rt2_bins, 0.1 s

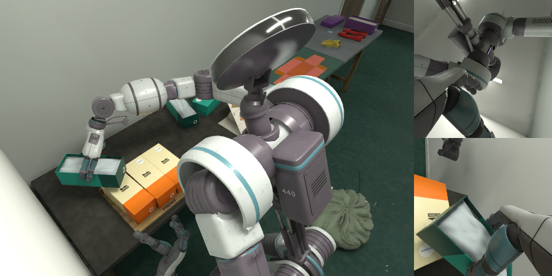R 683 282 212, 30 24 -92, -66 75 -2, 101, tips 29 6 156, 30 131 153, 6 123 154. L 216 306 305, 56 15 82, 60 61 -52, 119, tips 21 14 152, 30 -130 154, 6 -130 154. Base. Camera -184 508 1100, 49 -52 -70, -73 -69 0

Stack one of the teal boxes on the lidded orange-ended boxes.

0 122 109 128 128 127 152 69 128 128 128 128 128 128 128 128 128 128 128 128 128 128 128 0 128 128 128 128 128 128 128 128 128 128 128 128
